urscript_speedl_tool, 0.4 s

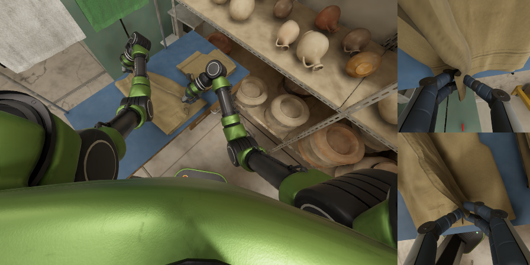R -54 681 436, -31 95 8, 83 23 52, 0, tips 0 -7 142, 12 7 144, -12 7 145. L -394 698 653, -28 92 26, -86 -11 -50, 0, tips 0 6 142, 12 -8 145, -12 -7 144. Base. Camera 1549, 0 94 35, 100 0 0

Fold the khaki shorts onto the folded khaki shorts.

speedl(in_tool([0.006, 0.075, 0.030, 0.02, -0.08, 0.01]), a=5) # right
rq_move(255) # right
set_thumb([0.000, 0.000, 0.000]) # right
set_index([0.000, 0.000, 0.000]) # right
set_middle([0.000, 0.000, 0.000]) # right
speedl(in_tool([-0.004, -0.046, 0.023, -0.06, 0.03, -0.01]), a=5) # left
rq_move(255) # left
set_thumb([0.000, 0.000, 0.000]) # left
set_index([0.000, 0.000, 0.000]) # left
set_middle([0.000, 0.000, 0.000]) # left
set_base([0.000, 0.000, 0.000])
